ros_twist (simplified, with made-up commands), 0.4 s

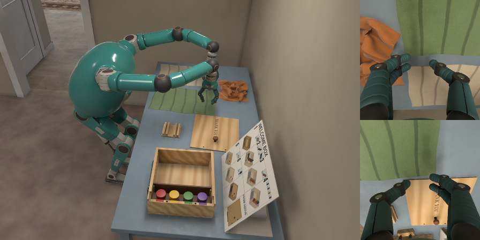R 649 -119 93, -1 0 -100, 100 0 -1, 39, tips 0 -29 145, 12 27 146, -12 27 147. L 640 114 92, -1 0 -100, -100 0 1, 38, tips 0 28 146, 12 -27 147, -12 -27 147. Base. Camera 649 -1544 1090, -9 77 -63, 99 14 4

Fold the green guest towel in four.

right_twist: {linear: {x: 0.033, y: 0.007, z: -0.089}, angular: {x: 0.00, y: 0.00, z: 0.00}}
right_gripper: {position: 0.039}
right_thumb: {thumb_x: 0.000, thumb_y: 0.000, thumb_z: 0.000}
right_index: {index_x: 0.000, index_y: 0.000, index_z: 0.000}
right_middle: {middle_x: 0.000, middle_y: 0.000, middle_z: 0.000}
left_twist: {linear: {x: 0.032, y: -0.009, z: -0.090}, angular: {x: 0.00, y: 0.00, z: 0.00}}
left_gripper: {position: 0.039}
left_thumb: {thumb_x: 0.000, thumb_y: 0.000, thumb_z: 0.000}
left_index: {index_x: 0.000, index_y: 0.000, index_z: 0.000}
left_middle: {middle_x: 0.000, middle_y: 0.000, middle_z: 0.000}
cmd_vel: {linear: {x: 0.000, y: 0.000}, angular: {z: 0.000}}
